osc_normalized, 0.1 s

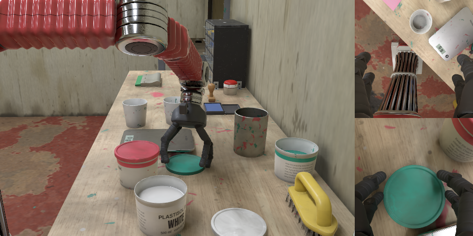R 443 -454 24, -43 -25 -87, -50 87 0, 77, tips 18 -50 148, 18 43 149, -18 60 147, -18 -60 147. L 497 -87 317, 0 0 -100, 0 -100 0, 126, tips 18 74 147, 18 -74 147, -18 -74 147, -18 74 147. Camera -166 -1009 436, 68 65 -34, 69 -73 0

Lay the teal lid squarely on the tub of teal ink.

[0.003, -0.003, 0.012, 0.000, 0.000, 0.000, -0.09, 0.000, 0.000, 0.000, 0.000, 0.000, 0.000, 0.000, 0.000, 0.000, 0.000, 0.000, 0.000, 0.000, 0.000, 0.000, 0.000, 0.000, 0.000, -1.00, 0.000, 0.000, 0.000, 0.000, 0.000, 0.000, 0.000, 0.000, 0.000, 0.000, 0.000, 0.000]
